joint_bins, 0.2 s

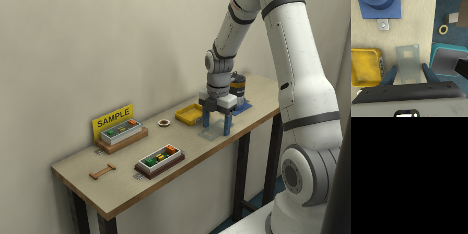R joints 19 32 114 0 35 59, 517 -158 13, 0 0 -100, -98 -22 0, 69. Torso joints 429. Base. Camera -256 561 654, 70 -51 -50, -59 -81 -1

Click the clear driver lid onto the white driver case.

128 128 128 128 128 128 104 128 128 128 128
